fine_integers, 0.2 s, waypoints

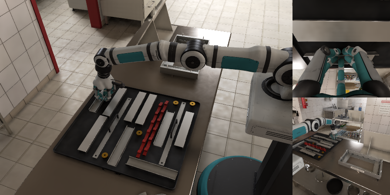R 852 84 21, 15 1 -99, 80 59 13, 19, tips 0 -17 146, 17 -6 147, 10 15 147, -11 15 146, -17 -6 147. Base. Camera 274 905 933, 28 -67 -69, -94 -35 -4
85156,8366,2090,13587,26887,1187,1940,0,-1691,14620,1664,-553,14652,1048,1466,14673,-1070,1468,14626,-1700,-565,14678,0,0,0

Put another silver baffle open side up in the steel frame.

83977,8314,2052,13789,27284,798,2035,0,-1858,14664,1673,-596,14689,1083,1504,14677,-1081,1526,14698,-1694,-587,14695,3,19,1
